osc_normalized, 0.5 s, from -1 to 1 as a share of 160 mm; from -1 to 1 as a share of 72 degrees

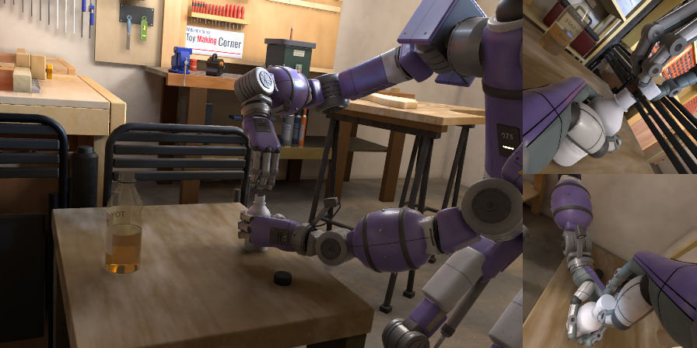R 460 -241 151, 0 0 -100, 17 99 0, 19, tips 15 29 125, 21 64 126, 3 62 125, -12 56 122. L 460 -271 64, -9 -99 -11, -100 9 -1, 13, tips 16 -30 123, 21 -63 124, 4 -53 124, -13 -60 121. Camera 924 650 410, -44 -87 -23, -90 43 11

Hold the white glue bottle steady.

[0.036, 0.006, -0.054, 0.000, 0.000, 0.000, 0.90, 0.000, 0.000, 0.000, 0.000, 0.000, 0.000, 0.000, 0.000, 0.000, 0.000, 0.000, 0.000, 0.000, 0.000, 0.000, 0.000, 0.000, 0.000, 1.00, 0.000, 0.000, 0.000, 0.000, 0.000, 0.000, 0.000, 0.000, 0.000, 0.000, 0.000, 0.000]
